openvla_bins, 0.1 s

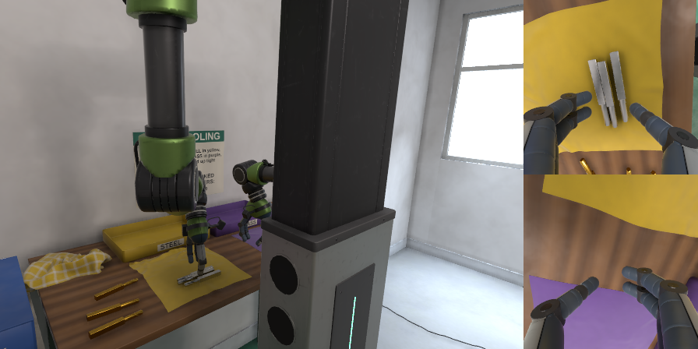R -32 224 1077, -19 94 28, -86 -30 42, 30, tips 0 -24 145, 12 23 147, -12 23 146. L -189 263 913, -6 95 31, 42 30 -85, 50, tips 0 34 145, 12 -33 146, -12 -33 147. Base. Camera 1344, 4 -98 -21

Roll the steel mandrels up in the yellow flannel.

128 128 128 128 128 128 62 128 128 128 128 128 128 128 128 128 128 128 126 131 138 131 101 128 128 128 128 128 128 128 128 128 128 128 128
